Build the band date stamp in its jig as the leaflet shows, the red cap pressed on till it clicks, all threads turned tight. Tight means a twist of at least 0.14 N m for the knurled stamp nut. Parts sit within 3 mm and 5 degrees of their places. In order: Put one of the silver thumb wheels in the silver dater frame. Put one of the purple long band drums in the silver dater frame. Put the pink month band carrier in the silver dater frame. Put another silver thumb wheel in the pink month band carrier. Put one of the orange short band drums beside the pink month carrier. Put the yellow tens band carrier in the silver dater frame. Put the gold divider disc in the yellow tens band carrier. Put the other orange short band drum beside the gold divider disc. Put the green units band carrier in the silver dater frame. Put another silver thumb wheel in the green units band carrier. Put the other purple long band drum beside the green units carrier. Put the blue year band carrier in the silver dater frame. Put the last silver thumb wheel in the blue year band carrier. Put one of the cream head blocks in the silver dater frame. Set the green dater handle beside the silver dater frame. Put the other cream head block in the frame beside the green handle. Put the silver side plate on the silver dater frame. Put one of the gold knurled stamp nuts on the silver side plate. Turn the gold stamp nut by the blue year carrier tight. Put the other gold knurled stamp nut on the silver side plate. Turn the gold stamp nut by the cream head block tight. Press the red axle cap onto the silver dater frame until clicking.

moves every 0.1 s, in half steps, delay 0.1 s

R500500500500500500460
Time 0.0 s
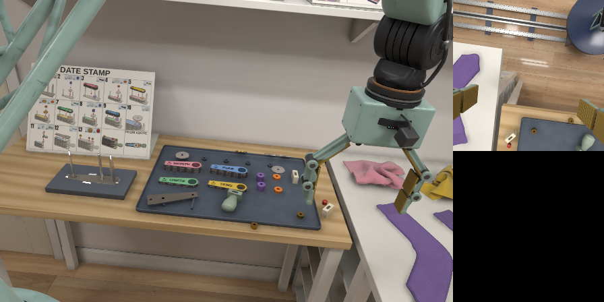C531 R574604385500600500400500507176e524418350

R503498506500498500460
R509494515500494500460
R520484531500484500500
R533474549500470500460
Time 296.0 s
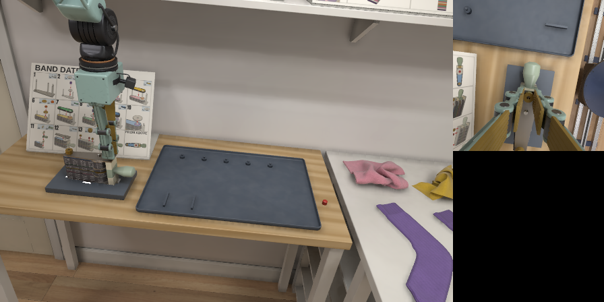C531 R426625459500600500479500402019e415456377

R500500500502580500500
R500500500502578500500
R500500500500578502500
R500500500500580502500
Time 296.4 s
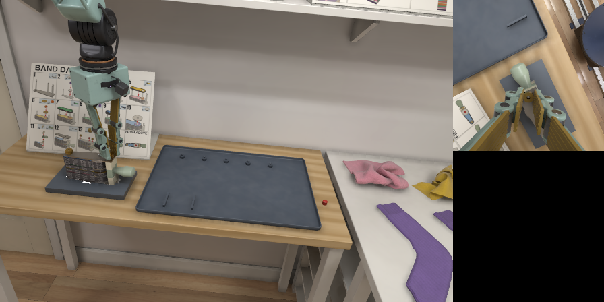C531 R426625459500600500427500432019e415455377

R500500500500580500500
R500500500500578500500
R500500500500578500500
R500500500500580500500
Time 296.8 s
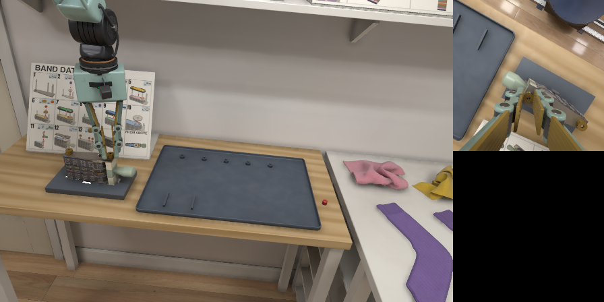C531 R426625459500600500402500478019e415455377

R500500500500580500500
R500500500500578500500
R500500500500578500500
R500500500500580500500
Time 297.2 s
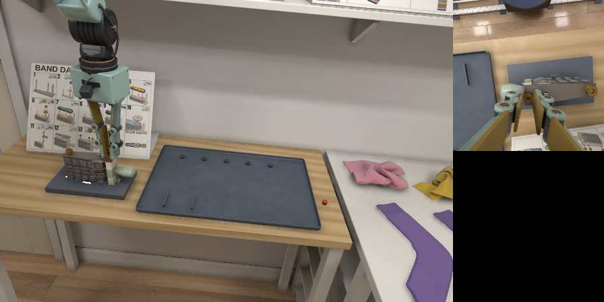C531 R426625459500600500408500538019e415455377

R500500500500580500500
R500500500502580500500
R500502500502578500500
R500502500500578502500
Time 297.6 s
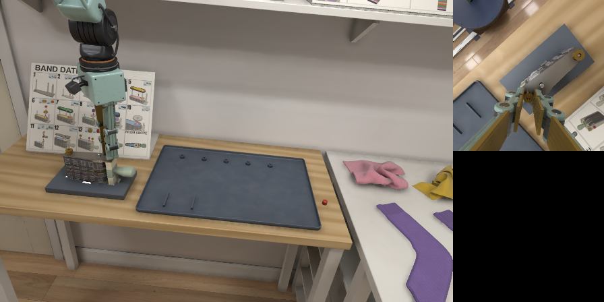C531 R426625459501600500453500588019e414455377

R500502500500580502500
R500502500500580500500
R500502500500580500500
R500502500500580500500
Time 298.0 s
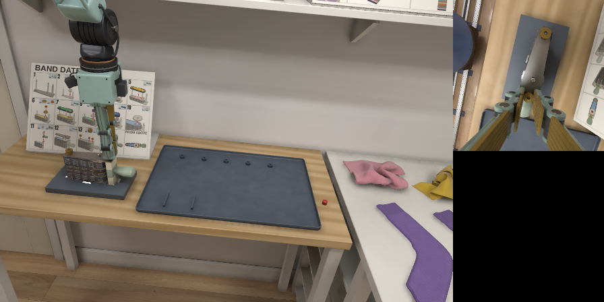C531 R426625459500600500504500600019e415456377

R500502500500578502500
R500502500500578500500
R500502500500580500500
R500502500500580500500
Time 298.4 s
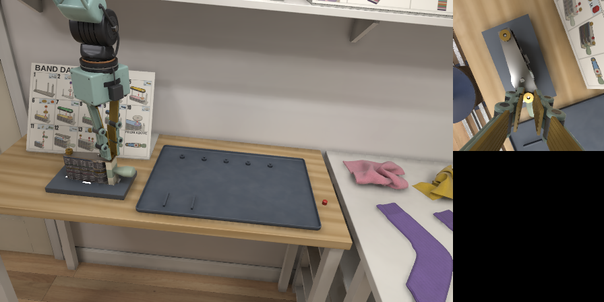C531 R426625459500600500566500575018e415456378

R500502500502578500500
R500502500502578500500
R500502500500574500500
R500502500500546500500
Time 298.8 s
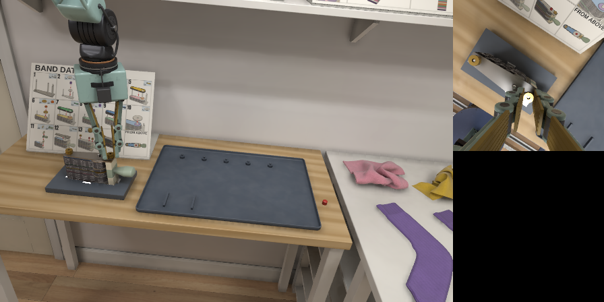C531 R426625459500600500597500525018e415456377

R500502500500516500500
hold
hold
R500502500500498500510
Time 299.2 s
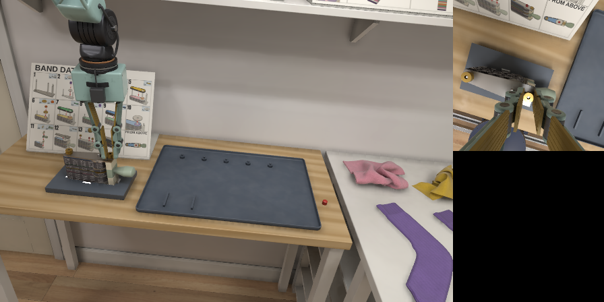C531 R426625459500600500599500511018e415456377

R500502500500498500507
hold
R500500500500492500500
R500498500500466500500
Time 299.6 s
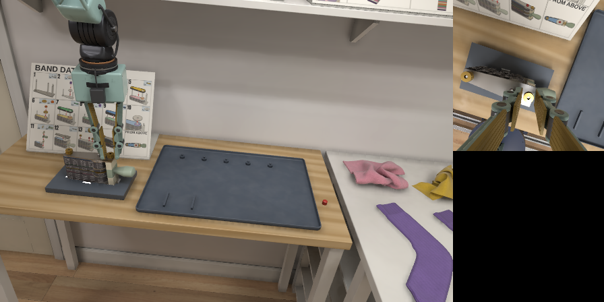C531 R426625459500600500599500514026e415456377

R500498500500438500500
R500500500500424500500
R500500500500422500500
R500500500500420500500
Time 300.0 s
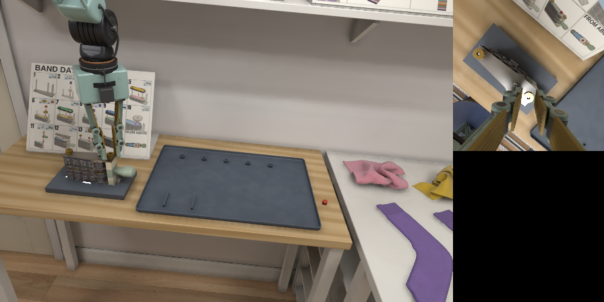C531 R426625459500600500579500562026e415455377

R500498500500420500500
R500498500500422500500
R500500500500422500500
R500500500500420500500
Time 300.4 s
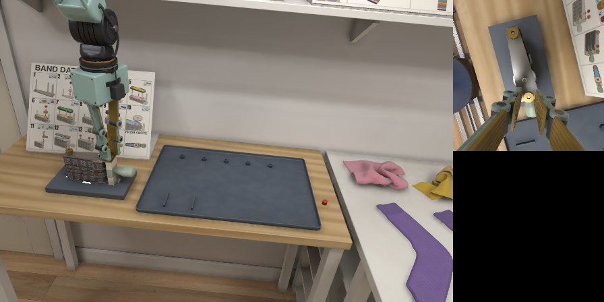C531 R426625459500600500536500593026e415455377

R500500500500420498500
R500498500500420498500
R500500500500422500500
R500500500500422500500
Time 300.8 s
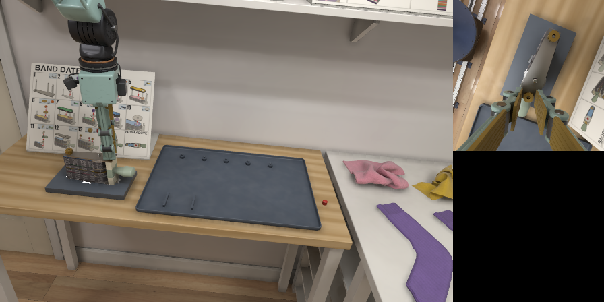C531 R426625459500600500476500597026e415455377

R500500500500420500500
R500500500498420500500
R500500500500422500500
R500500500500422500500
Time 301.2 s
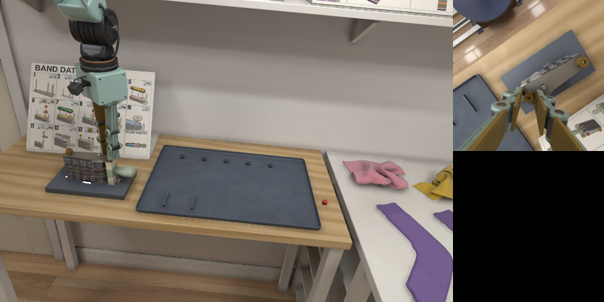C531 R426625459500600500420500560026e415455377

R500498500500420498500
R500500502500420498500
R500500500500422500500
R500500500500422500500
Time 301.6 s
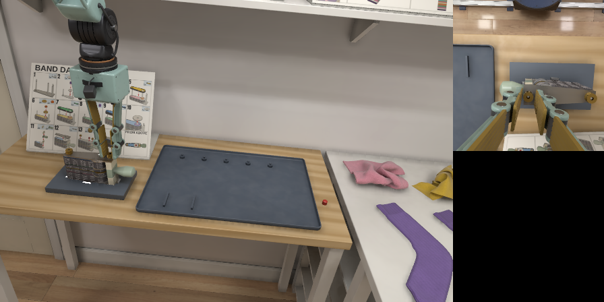C531 R426625459500600500400500504026e415455377

R500500500500422500500
R500500500500420500500
R500500500500420500500
R500500500500422500500
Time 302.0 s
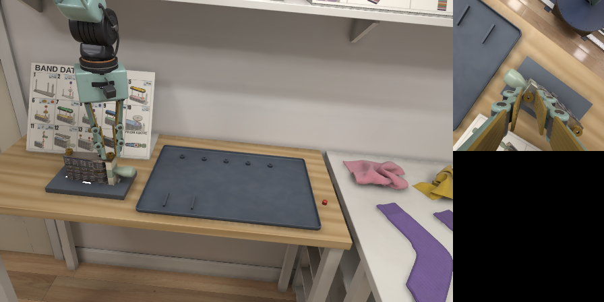C531 R426625459500600500416500446026e415455377

R500500500500422500500
R500500500500420500500
R500500500500420498500
R500500500500422498500
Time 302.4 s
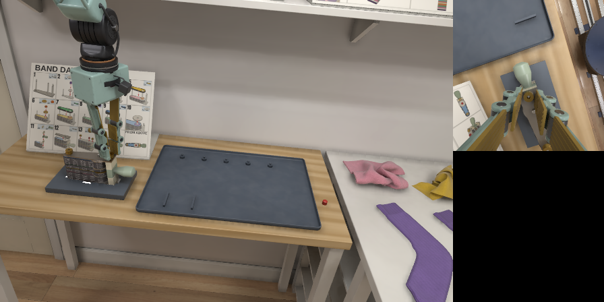C531 R426625459500600500455500411026e415455377

R500500500500422500500
R500500500500420500500
R500500500500420500500
R500500500500420500500
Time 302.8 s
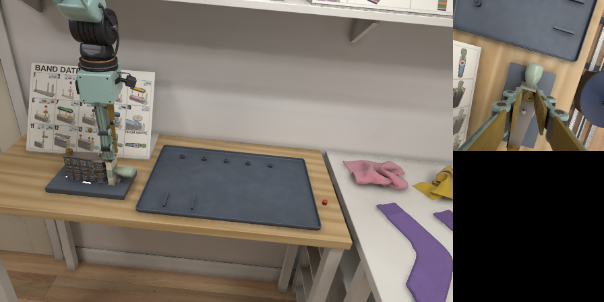C531 R426625459500600500521500402026e415455377

R500500500500422500500
R500500500500422500500
R500500500500422500500
R500500500500420500500
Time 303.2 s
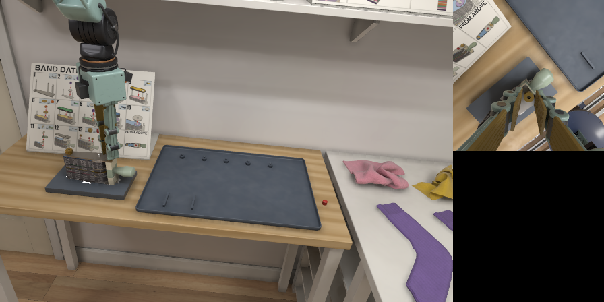C531 R426625459500600500573500432026e415455377

R500500500500426500500
R500500500500454500500
hold
hold
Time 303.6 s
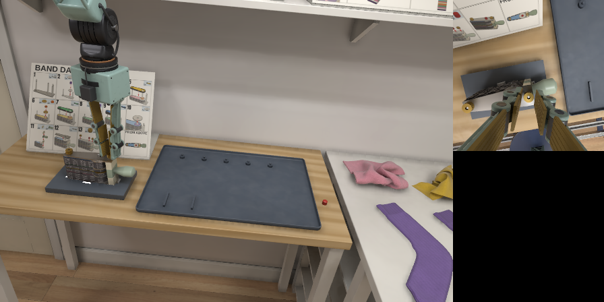C531 R426625459500600500593500462026e415455377

hold
R500500500500502500488
hold
hold
R500500500500506500500
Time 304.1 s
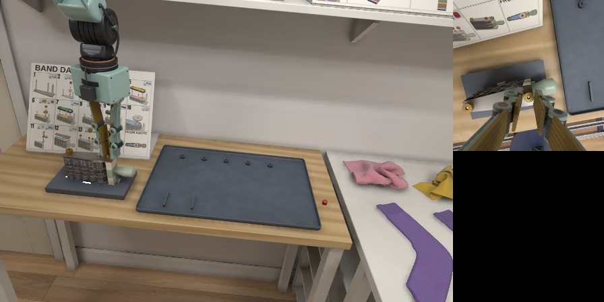C531 R426625459500600500592500461019e415455377

R500500500500534500500
R500500500500562500500
R500502500500576500500
R500502500500580500500
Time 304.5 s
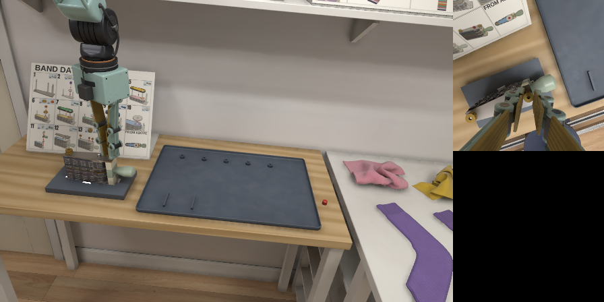C531 R426625459500600500580500440019e415455377

R500502500500580500500
R500502500500578500500
R500502500500578500500
R500502500500580500500
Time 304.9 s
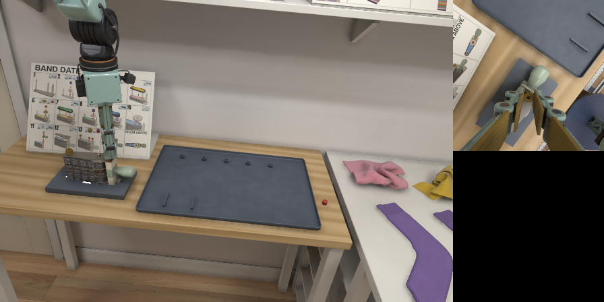C531 R426625459500600500524500403019e415455377

R500502500500580500500
R500502500500578500500
R500502500500578500500
R500502500500580500500
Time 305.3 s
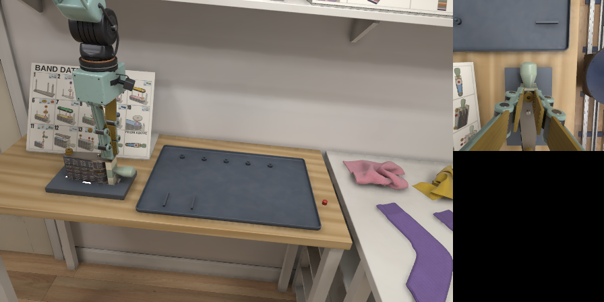C531 R426625459500600500471500404019e415455377

R500502500502580500500
R500502500502578500500
R500502500500578502500
R500502500500580502500
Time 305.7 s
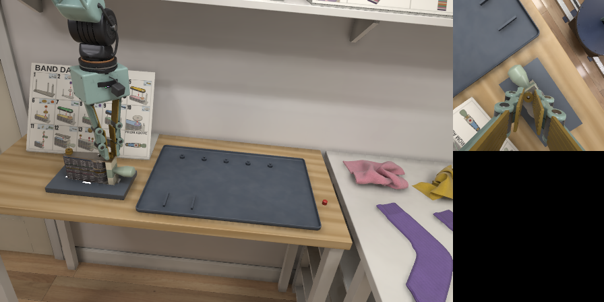C531 R426625459501600500422501438019e415455377

R500502500500580500500
R500502500500580500500
R500502500500578500500
R500502500500578502500
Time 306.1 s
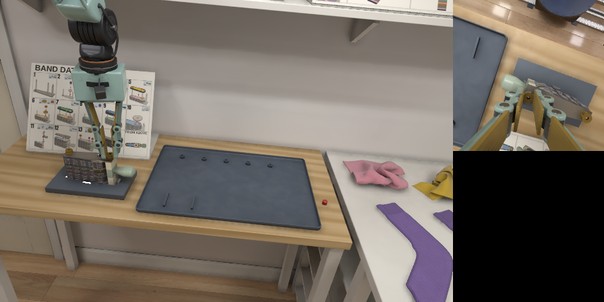C531 R426625459500600500400500494019e415455377

R500502500500578500500
R500502500500580500500
R500502500500580500500
R500502500500580502500
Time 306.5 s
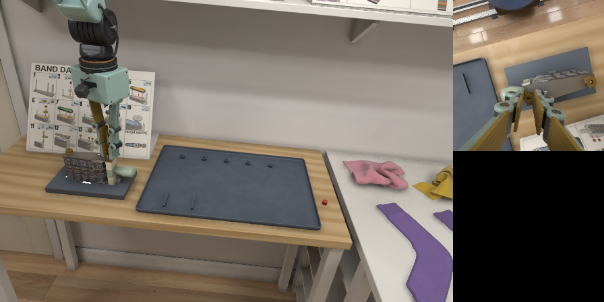C531 R426625459500600500419500559019e415455377

R500502500500578500500
R500502500500578500500
R500502500500578500500
R502502500500580502500
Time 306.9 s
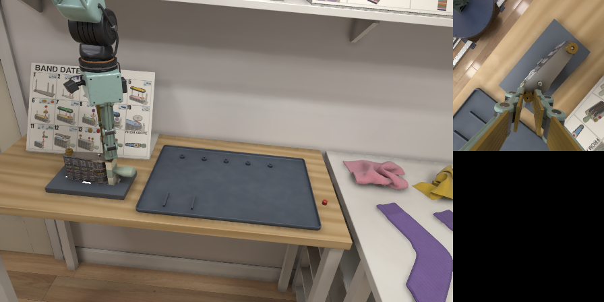C531 R426625459500600500459500591019e415455377

R502502500500580500500
R502502500500580500500
R500502500500578500500
R500502500500578500500
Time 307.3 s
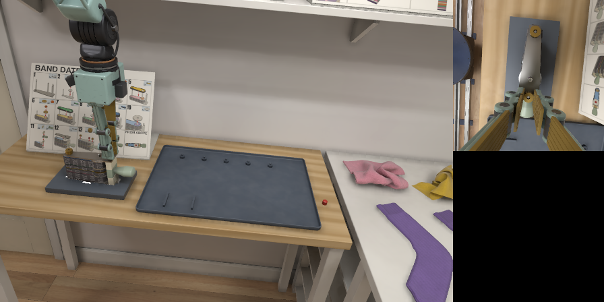C531 R426625459500600500519500598019e415456377

R500502500500580500500
R500502500500580500500
R500502500500580500500
R500502500500580500500
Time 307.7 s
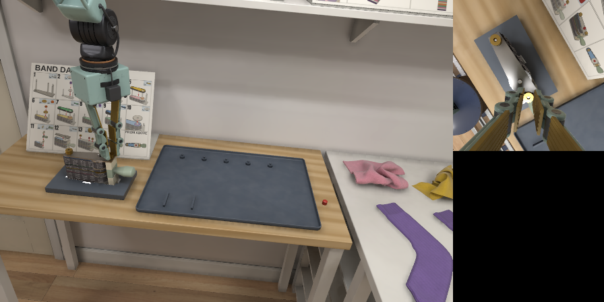C531 R426625459500600500577500564018e415456378

R500502500502578500500
R500502500502572500500
R500502500500546500500
hold
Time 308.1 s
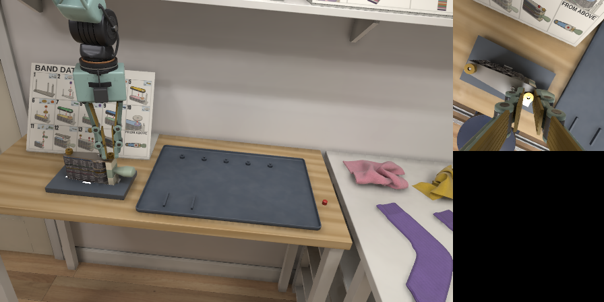C531 R426625459500600500599500514019e415455377

R500502500500502500500
hold
hold
R500502500500498500510
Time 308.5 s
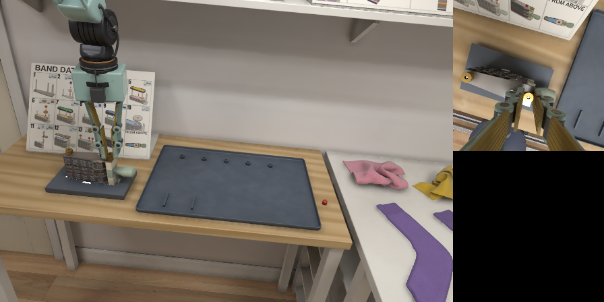C531 R426625459500600500599500511018e415455377

R500502500500498500507
hold
R500502500500492500500
R500500500500464500500
R500500500500436500500
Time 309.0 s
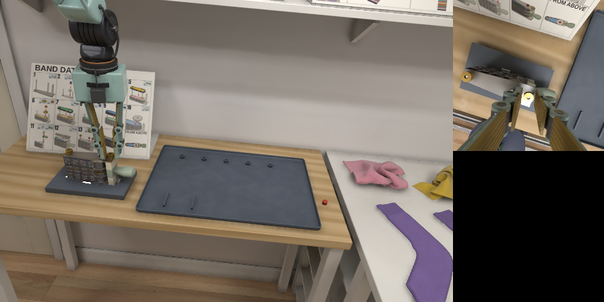C531 R426625459500600500599500513026e415456377

R500500500500424500500
R500500500500420500500
R500498500500420500500
R500500500500420500500
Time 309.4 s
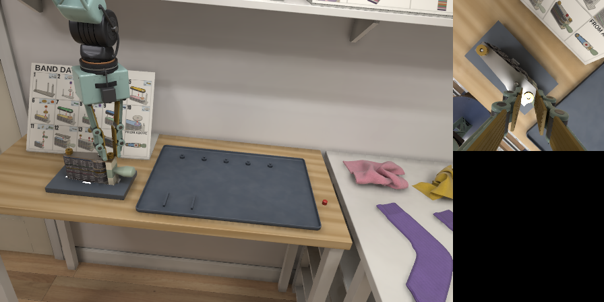C531 R426625459500600500573500568026e415456377

R500500500500420500500
R500500500500420500500
R500500500500422498500
R500500500500422498500
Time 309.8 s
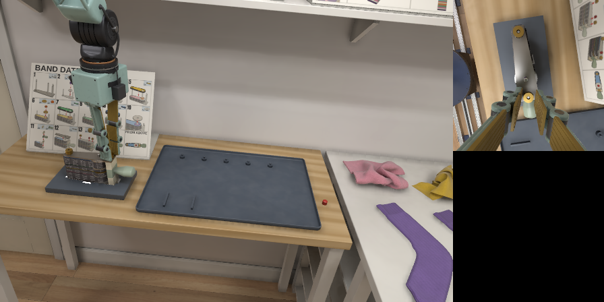C531 R426625459500600500528500596026e415456377

R500500500500420500500
R500500500500420500500
R500500500500420500500
R500500500500422500500
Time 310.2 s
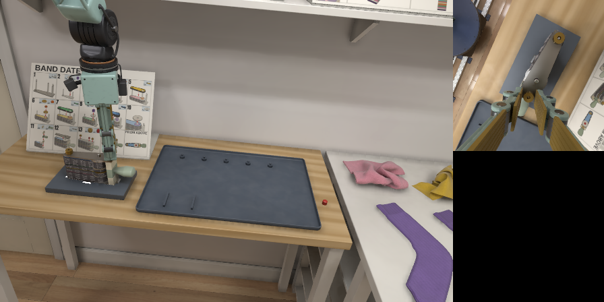C531 R426625459500600500468500595026e415455377

R500500500500422500500
R500500500500420500500
R500500500500420498500
R500500500500420498500
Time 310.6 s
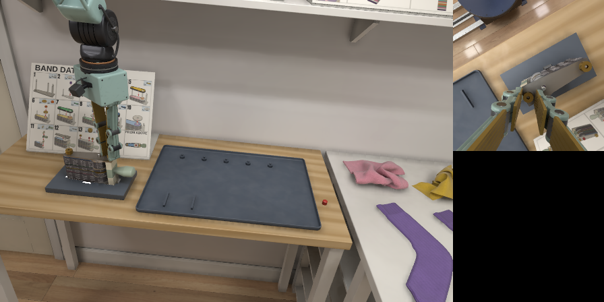C531 R426625459500600500420500560026e415455377

R500500500500422500500
R500500500500420500500
R500500500500420500500
R500500500500426500500
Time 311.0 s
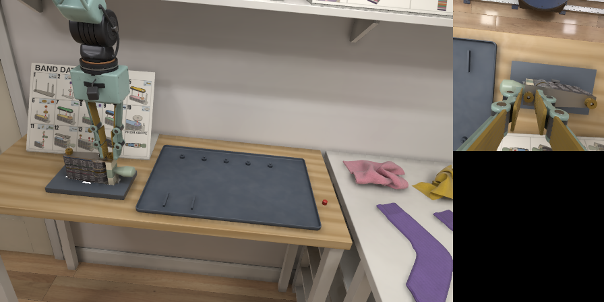C531 R426625459500600501400500495026e415455377

R500500500500456500500
R500500500500486500500
hold
hold
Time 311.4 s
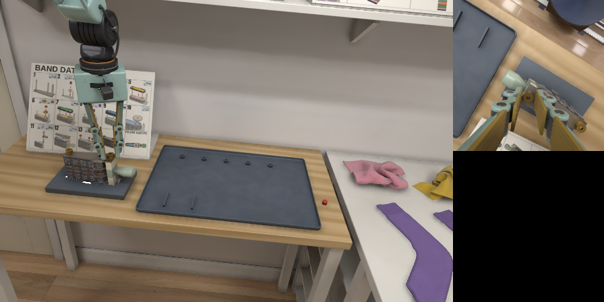C531 R426625459500600500405500468026e415455377

R500500500500502500485
hold
hold
R500500500500506500500
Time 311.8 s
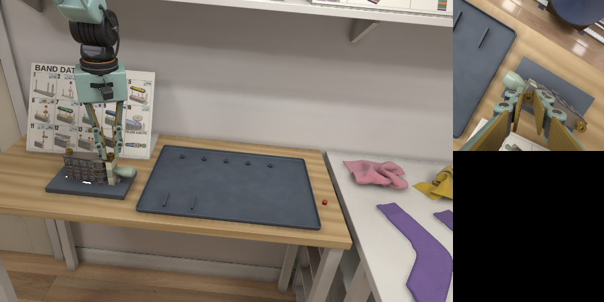C531 R426625459500600500405500468019e415455377

R500500500500534500500
R500500500500564500500
R500500500500576500500
R500500500500578500500
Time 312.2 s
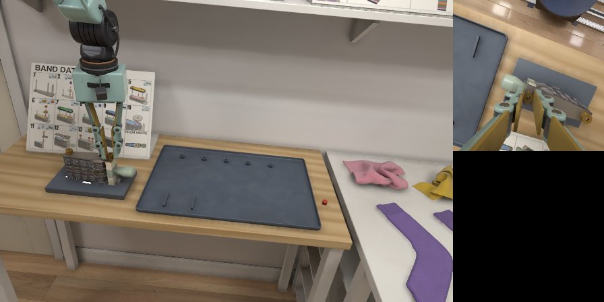C531 R426625459500600500400500493019e415455377

R500500500500580500500
R500500500500580500500
R500500500500580500500
R500500500500580500500
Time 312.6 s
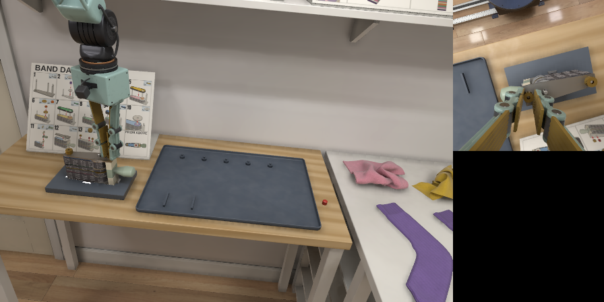C531 R426625459500600500418500558019e415456377

R500500500500578500500
R500500500500578502500
R500500500500580502500
R500500500500580500500
